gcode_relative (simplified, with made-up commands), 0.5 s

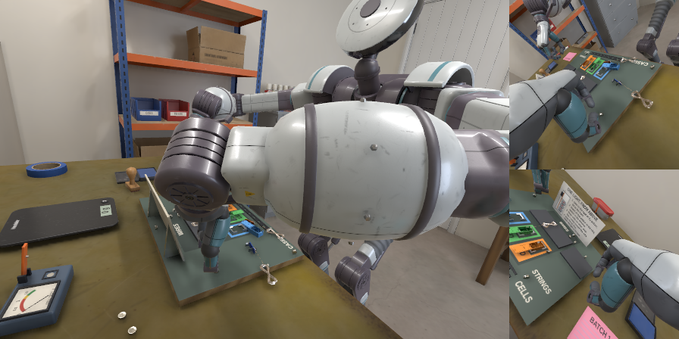R 679 -234 72, 0 0 -100, 91 42 0, 3, tips 24 41 133, 27 75 136, 9 54 93. L 757 168 47, 0 0 -100, 38 93 0, 3, tips 24 -41 134, 27 -75 136, 8 -54 93. Base. Camera 918 526 357, -53 -79 -31, -84 53 9

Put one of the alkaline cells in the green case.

T1 G91 G1 X0.0 Y0.0 Z0.0 A0.0 B0.0 C0.0 S2.7
T2 G91 G1 X-8.1 Y3.4 Z-22.0 A-0.2 B0.0 C-3.8 S3.1
